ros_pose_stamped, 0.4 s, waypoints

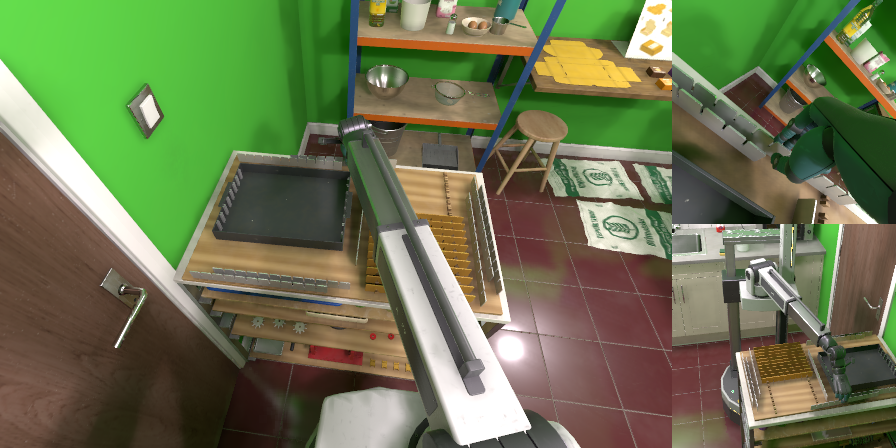R 843 296 925, 0 0 -100, 99 12 0, 9, tips 15 36 122, 23 59 122, 6 59 123, -9 31 78, -18 32 70. Base. Head 10 53. Camera 27 185 1669, 59 11 -80, 18 -98 0
pose: {position: {x: 0.8430, y: 0.2958, z: 0.9254}, orientation: {x: -0.663, y: -0.748, z: 0.001, w: 0.000}}
gripper: {position: 0.0086}
thumb: {thumb_x: 0.0149, thumb_y: 0.0357, thumb_z: 0.1220}
index: {index_x: 0.0232, index_y: 0.0594, index_z: 0.1223}
middle: {middle_x: 0.0064, middle_y: 0.0593, middle_z: 0.1232}
ring: {ring_x: -0.0087, ring_y: 0.0313, ring_z: 0.0778}
little: {little_x: -0.0182, little_y: 0.0321, little_z: 0.0699}
base: {forward: 0.0000, left: 0.0000, turn_left: 0.000}
head: {pan: 0.182, tilt: 0.933}

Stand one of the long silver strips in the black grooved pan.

pose: {position: {x: 0.8431, y: 0.2957, z: 0.9256}, orientation: {x: -0.663, y: -0.748, z: 0.001, w: 0.000}}
gripper: {position: 0.0021}
thumb: {thumb_x: 0.0155, thumb_y: 0.0386, thumb_z: 0.1214}
index: {index_x: 0.0232, index_y: 0.0578, index_z: 0.1222}
middle: {middle_x: 0.0064, middle_y: 0.0573, middle_z: 0.1227}
ring: {ring_x: -0.0092, ring_y: 0.0308, ring_z: 0.0763}
little: {little_x: -0.0177, little_y: 0.0326, little_z: 0.0700}
